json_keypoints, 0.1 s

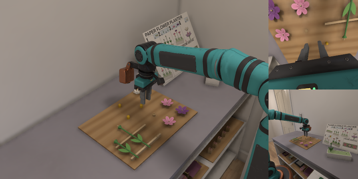R 598 116 101, -3 4 -100, -44 90 5, 30. Camera -219 568 819, 73 -36 -58, -45 -89 -1
{"arm": {"points": [601.2, 111.2, 221.2, 609.0, 93.4, 100.1, 586.8, 138.7, 102.5]}}

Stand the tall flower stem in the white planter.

{"arm": {"points": [606.4, 199.9, 204.7, 594.7, 170.7, 86.2, 574.8, 217.0, 87.5]}}
